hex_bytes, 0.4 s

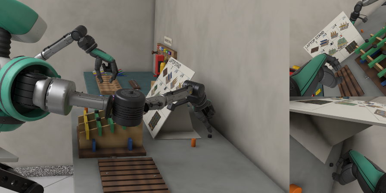R 263 487 1563, 50 86 1, -3 1 100, 13, tips 15 27 124, 15 66 126, 6 43 75, -11 40 66, -21 39 60. L -152 343 1734, 4 100 -1, -99 4 -10, 23, tips 15 -28 125, 24 -66 125, 7 -66 125, -10 -40 66, -21 -39 60. Base. Camera 531, 1 23 97, 100 -3 0

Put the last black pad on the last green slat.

814856811800800800DE780080080080080080080080080080F7FF7FE800800800800800800800800800C43800800800800800800800800800800800800800800800800800800
